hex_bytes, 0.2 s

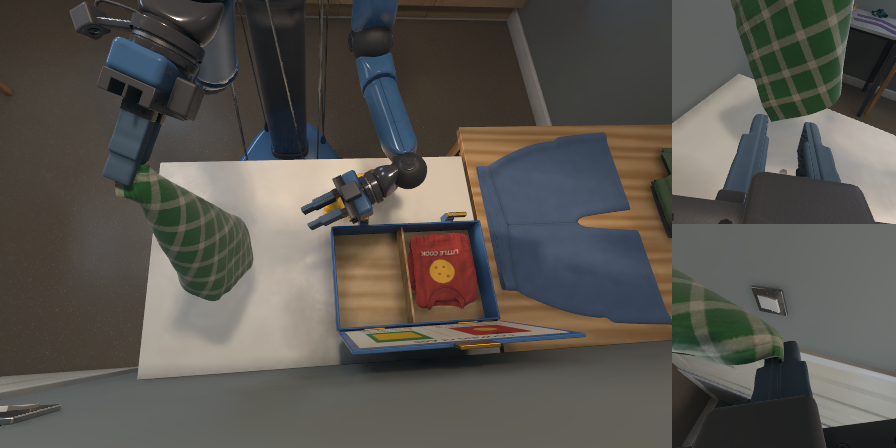R -205 347 170, -37 43 -83, 2 -88 -47, 2. L -3 674 238, -89 24 -39, -40 0 92, 27. Base. Camera 947, 7 95 31, 100 -7 0

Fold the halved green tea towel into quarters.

800800800800800800FFF800800800800800800B77800800800
